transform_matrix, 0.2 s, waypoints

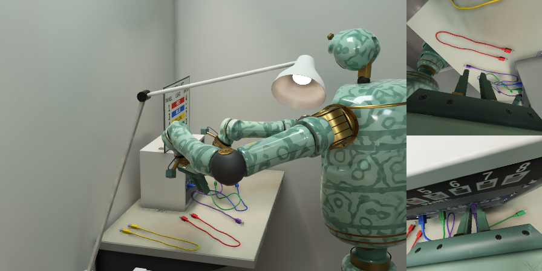R 649 44 915, 51 22 -83, 40 -92 0, 13. L 444 305 968, -13 -45 -89, 96 -27 0, 25. Base. Camera -508 1544 1534, 59 -77 -24, -79 -61 0
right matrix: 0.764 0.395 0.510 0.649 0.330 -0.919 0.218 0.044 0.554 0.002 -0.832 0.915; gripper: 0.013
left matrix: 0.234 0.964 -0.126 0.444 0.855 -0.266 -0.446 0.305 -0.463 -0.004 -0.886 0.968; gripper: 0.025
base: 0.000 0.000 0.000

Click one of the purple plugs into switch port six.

right matrix: 0.752 0.393 0.528 0.659 0.320 -0.919 0.228 0.048 0.576 -0.002 -0.818 0.916; gripper: 0.000
left matrix: 0.232 0.964 -0.130 0.447 0.854 -0.266 -0.447 0.306 -0.466 -0.007 -0.885 0.966
